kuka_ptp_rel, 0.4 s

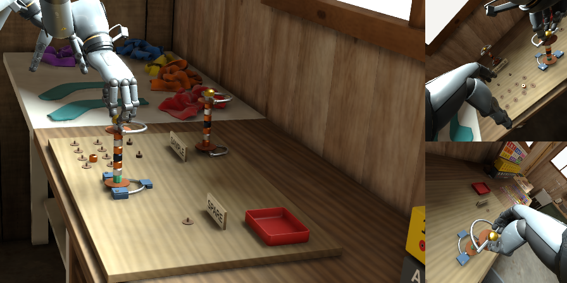R joints 129 17 -110 89 118 -90 153, 519 52 193, -1 0 -100, 29 -96 0, 28, tips 17 24 123, 26 70 124, 6 69 124, -13 41 66. L joints 14 39 16 144 52 -115 23, 441 301 240, -1 0 -100, -99 16 1, 96, tips 17 13 122, 29 -106 123, 6 -107 125, -18 -107 121. Torso joints 671. Base. Camera 116 -1359 630, 39 87 -32, 92 -39 7

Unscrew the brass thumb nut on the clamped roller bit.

R: PTP_REL {A1 -1.31, A2 -2.21, A3 0.23, A4 -5.15, A5 3.74, A6 -3.56, A7 4.92}
R: GRIP(27.7)
L: PTP_REL {A1 -0.08, A2 -0.04, A3 0.15, A4 -0.01, A5 0.05, A6 0.01, A7 -0.11}
